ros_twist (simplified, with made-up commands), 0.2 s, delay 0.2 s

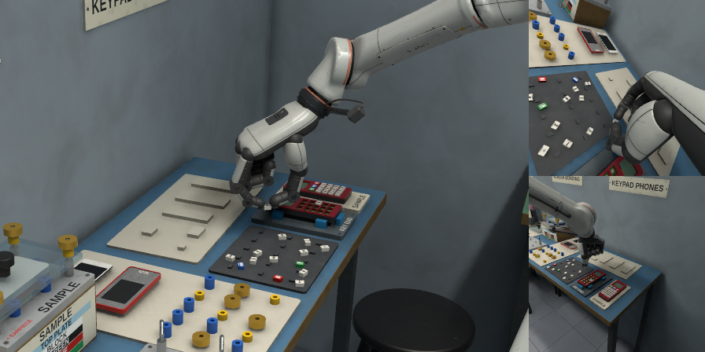R 653 1 52, 0 2 -100, 76 65 2, 0, tips 24 51 155, 26 80 157, 9 62 94, -14 58 84, -30 58 76. Base. Camera 42 1292 705, 40 -83 -38, -89 -45 5

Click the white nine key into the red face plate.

twist: {linear: {x: -0.035, y: -0.051, z: 0.007}, angular: {x: 0.06, y: 0.01, z: -1.07}}
gripper: {position: 0.000}
thumb: {thumb_x: 0.000, thumb_y: 0.000, thumb_z: 0.000}
index: {index_x: 0.000, index_y: 0.000, index_z: 0.000}
middle: {middle_x: 0.000, middle_y: 0.005, middle_z: -0.003}
ring: {ring_x: -0.001, ring_y: 0.006, ring_z: -0.004}
little: {little_x: 0.000, little_y: 0.000, little_z: 0.000}
cmd_vel: {linear: {x: 0.000, y: 0.000}, angular: {z: 0.00}}
